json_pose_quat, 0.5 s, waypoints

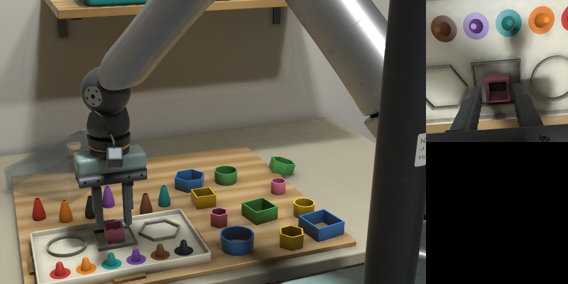R 409 351 57, -1 1 -100, 0 100 1, 36. Base. Camera -519 507 537, 88 -32 -35, -34 -94 0
{"arm": {"position": [0.409, 0.351, 0.057], "rotation": [0.004, 0.000, -1.000, -0.003], "gripper": 0.036}, "base": [0.000, 0.000, 0.000]}

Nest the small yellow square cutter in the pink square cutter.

{"arm": {"position": [0.444, 0.276, 0.081], "rotation": [-0.001, 0.000, -1.000, -0.002], "gripper": 0.050}}
